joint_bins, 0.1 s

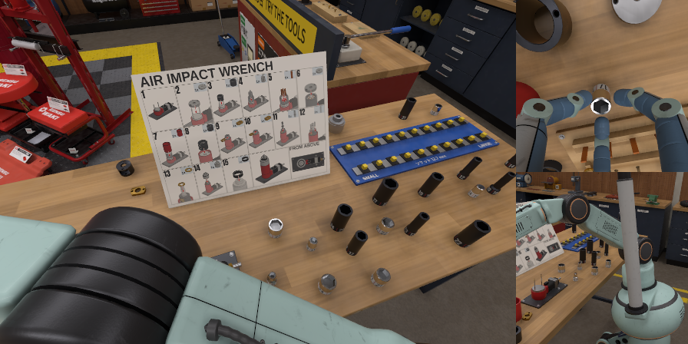R joints -64 47 58 -10 71 22, 277 576 34, 0 0 -100, 71 71 0, 30, tips 0 -21 147, 20 12 147, -20 12 147. Torso joints 179. Base. Camera 52 186 565, 62 -21 -75, -32 -95 0

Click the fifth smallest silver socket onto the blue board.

128 128 128 128 127 128 34 128 131 128 129 129 128 127 129 128 128 128 128 128
